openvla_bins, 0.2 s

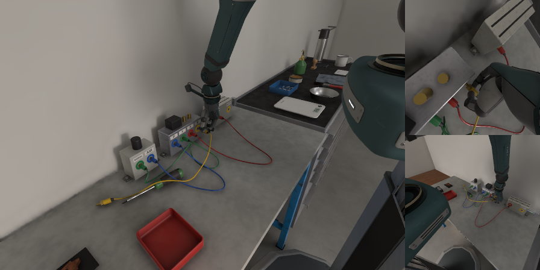R 7 -4 863, -32 95 1, 48 15 87, 1, tips 17 35 106, 19 56 108, 7 45 63. Base. Camera 504, -2 -84 -54

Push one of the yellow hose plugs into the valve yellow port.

127 128 128 128 125 129 0 128 128 128 128 128 128 128 128 128 128 128 128
